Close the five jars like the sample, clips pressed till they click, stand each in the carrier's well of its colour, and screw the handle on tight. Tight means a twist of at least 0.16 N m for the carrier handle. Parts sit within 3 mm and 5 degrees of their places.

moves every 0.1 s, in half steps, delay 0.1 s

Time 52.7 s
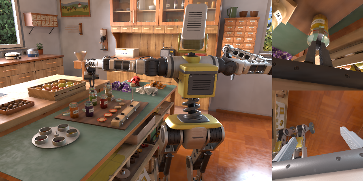C516 R657584619500600500599500511110e703551568 L409609658492593537402500481011e454551579

L502478500
L502482500
hold
hold
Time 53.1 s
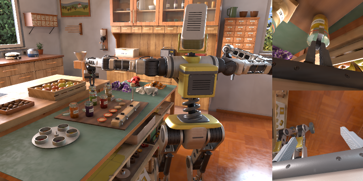C516 R657584619500600500599500511110e703551568 L409606658492593537402500481011e454550578

hold
L500506500
L500514500
L500514500
L500506500500500500515
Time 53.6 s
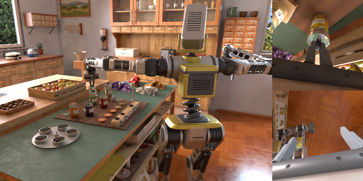C516 R657584620500600500599500511110e703551568 L409608658492593537402500481011e454551579

L502502500
hold
hold
L498498498
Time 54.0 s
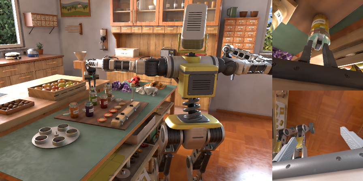C516 R657584620500600500599500511110e703551568 L409609658493593537402500481026e454551579

L500478498
L505458494500502500540
L518464476496510500540e481476462
L532480455492520499516e474480439
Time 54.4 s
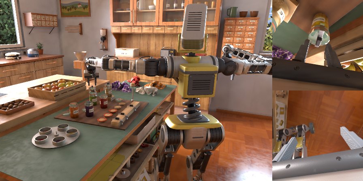C516 R657584620500600500599500511110e703551568 L409604657493593537402500482055e453549577

L544494438490526499500e469490427
L551500426488530499500e473498419
L555500425488532499500e481496422
L555502423488534499500
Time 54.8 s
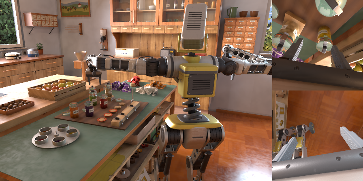C516 R657584620500600500599500511110e703551568 L418602645499595531400499500071e447546561

L555502423488534499500
L553502423488532501500
L553504423488532503500
L553506423486534503500
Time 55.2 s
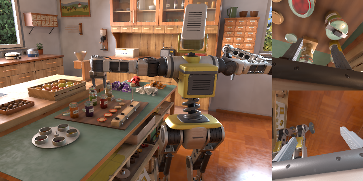C516 R657584619500600500599500511110e703551568 L430602628505597522403499525071e444548545

L553512423486534503500
L553516423488532503500
L551518422489532505500
L551520424489534507500
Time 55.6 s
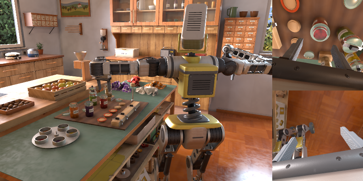C516 R657584620500600500599500511110e703551568 L442604611506599512412499548071e445550532

L549532426489532507500
L546548432489530505500
L537564443492524503500e511508465
L528572456494518503500
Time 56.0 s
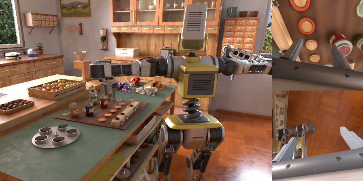C516 R657584619500600500599500511110e703551568 L453612595502600504426499568071e447551521

L521562472496514504500
L512546481498508502500
L505524492
L502508498
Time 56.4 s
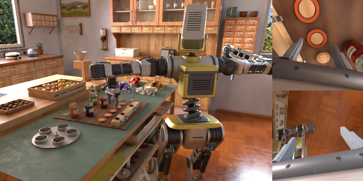C516 R657584620500600500599500511110e703551568 L458625588499600500434500575071e448551519

hold
hold
L500520500
L498540500
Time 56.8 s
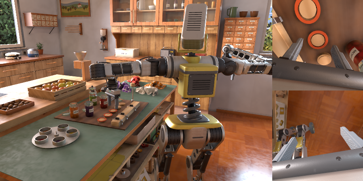C516 R657584619500600500599500511110e703551568 L458627587500600500434499575071e448551519

L498536500
L500520500
L500508500
hold
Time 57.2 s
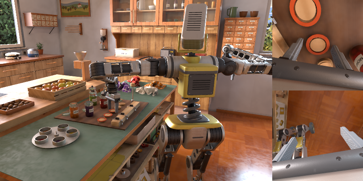C516 R657584619500600500599500511110e703551568 L458633587500600500434500575071e447551521

hold
L500500500498500500483
hold
hold
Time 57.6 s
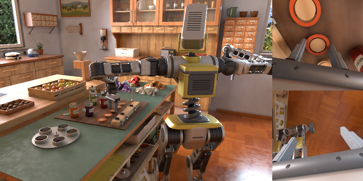C516 R657584619500600500599500511110e703551568 L458633587500600499434500575056e447551522

L500500500500500500497
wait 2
L500476502
L498448504502502500500
L486430517502504500500
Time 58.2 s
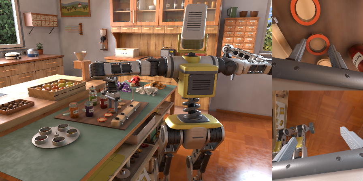C516 R657584620500600500599500511110e703551568 L458630588500600500434500575056e447551521

L473424530500508500500
L466422541498510500500
L462426547498512500500
L455442554500514500500
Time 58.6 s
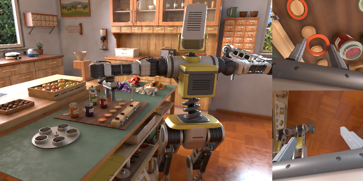C516 R657584619500600500599500511110e703551568 L452613595500600500439500579056e447550522

L452462558500514500500
L461482549500512500500
L473500534500508500500
L484504517500504502500
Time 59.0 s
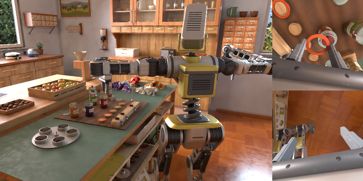C516 R657584620500600500599500511110e703551568 L443606606500600500447500585056e445549533

hold
hold
hold
L491506511
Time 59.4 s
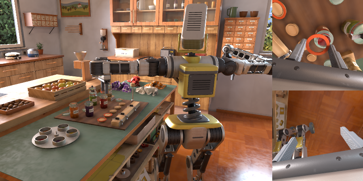C516 R657584619500600500599500511110e703551568 L442606607500600500448500586056e445549535

L484510521502500500500
L486514519
L491518509
L496520504
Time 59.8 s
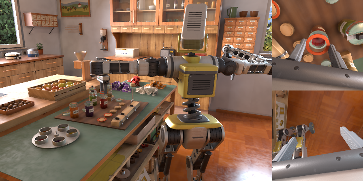C516 R657584620500600500599500511110e703551568 L439608610500600500448500586056e444549538

L500520502
L500518500
L500514500
L500510500
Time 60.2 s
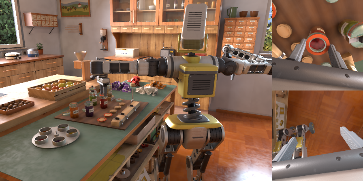C516 R657584619500600500599500511110e703551568 L439613611500600500448500586056e444549539

L500510500
hold
hold
hold
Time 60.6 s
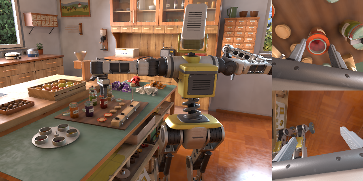C516 R657584619500600500599500511110e703551568 L439614611500600500448499586056e444549539

L500500500500500500514
hold
hold
hold
L502488502
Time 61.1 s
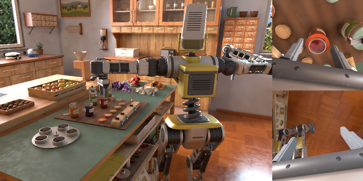C516 R657584619500600500599500511110e703551568 L439614611500600500448499586070e444549539

L505466507500504500500
L518454528498512502503
L535458555498520504500
Re502500500 L547466577497528506500e505482579
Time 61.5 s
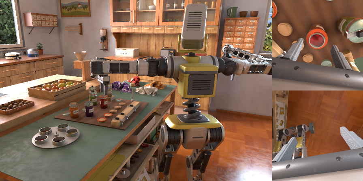C516 R657584619500600500599500511110e703551568 L440608613499600500452500588073e444549541

L552470585497532506500e512478589
L552476585497532506500e518480588
L551492581497532506500
L546518571499528506500
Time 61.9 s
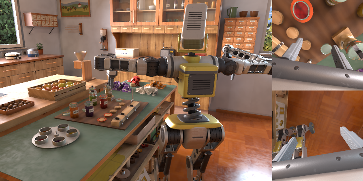C516 R657584619500600500599500511110e703551568 L451602631495600499473500596073e447545560

L537554558500522504500
L528580547500518504500
L524590540502516502500
L519582532502512502500
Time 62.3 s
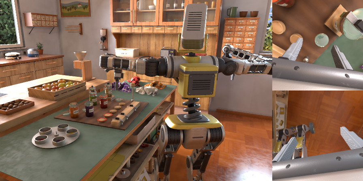C516 R657584619500600500599500511110e703551568 L460612645491600498491501600073e452547575

L512564521502508502500
L507542511e509510513
hold
L500502500
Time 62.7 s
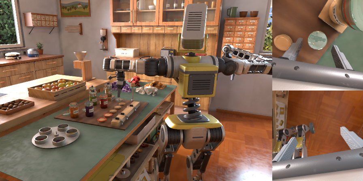C516 R657584620500600500599500511110e703551568 L463626650490599500498500600073e456552582

hold
hold
L500522500500502500500
L500542500
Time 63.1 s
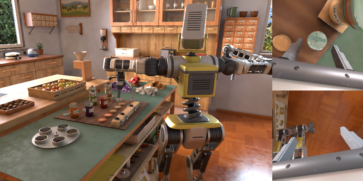C516 R657584619500600500599500511110e703551568 L463627650490599500498499600073e456552582

L500542500
L500532500
L500518500
L500506500
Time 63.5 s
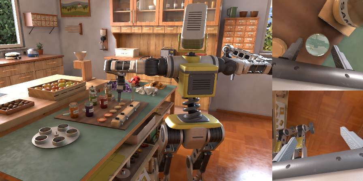C516 R657584619500600500599500511110e703551568 L463635650490599500499500600073e457555583

hold
L500500500500500500479
hold
hold
hold
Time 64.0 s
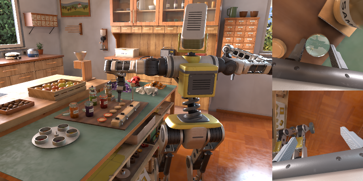C516 R657584620500600500599500511110e703551568 L463635650490599500499500600057e457556583

hold
L500498500500500500494
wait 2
L500500500
L500496500
L500480500
L500456500
L500434500
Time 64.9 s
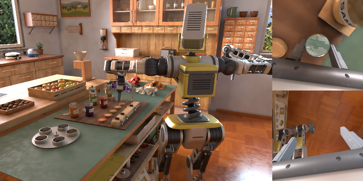C516 R657584620500600500599500511110e703551568 L463633650489599500499500600057e457555583

L502418500e491464491
L500412500e495462493
L500410500e496468496
L500414500e498468496
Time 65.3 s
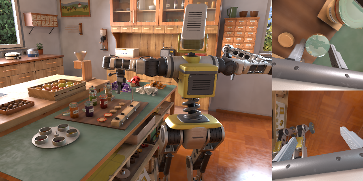C516 R657584619500600500599500511110e703551568 L463617650489599500499499600057e455548580

L500424498
L500440500
L500458500
L500478500
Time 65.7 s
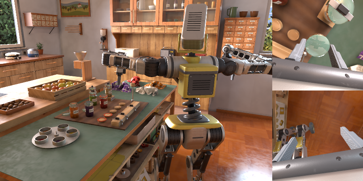C516 R657584619500600500599500511110e703551568 L463600650490599500499499600057e455542579

hold
hold
hold
B500500505
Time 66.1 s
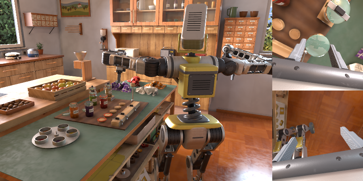C516 R657584620500600500599500511110e703551568 L463597650490599500499500600057e455541579

B500500519
B500500536
B500500548
R498500502 L498500498 B500500548
